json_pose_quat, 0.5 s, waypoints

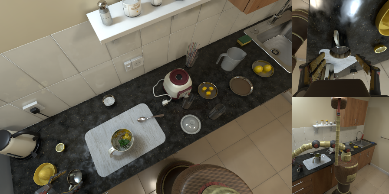R 295 686 111, 40 -41 -82, 71 70 0, 108. Base. Camera 226 237 1062, 42 -5 -90, -23 -97 -5
{"arm": {"position": [0.295, 0.686, 0.111], "rotation": [0.278, 0.368, 0.879, -0.117], "gripper": 0.108}, "base": [0.000, 0.000, 0.000]}

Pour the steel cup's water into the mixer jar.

{"arm": {"position": [0.300, 0.685, 0.056], "rotation": [0.278, 0.368, 0.880, -0.116]}}
